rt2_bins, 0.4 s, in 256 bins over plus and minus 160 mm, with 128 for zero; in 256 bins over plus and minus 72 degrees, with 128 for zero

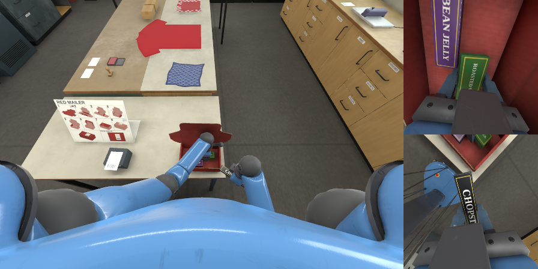R 271 -161 1005, 8 2 -100, 81 -58 6, 31. L 457 -28 818, 0 0 -100, 100 -3 0, 57. Base. Head 0 60. Camera 97 0 1719, 50 0 -87, 0 -100 0

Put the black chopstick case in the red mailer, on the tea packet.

0 128 128 128 128 128 128 255 130 128 128 128 128 128 82 128 128 128 128 128
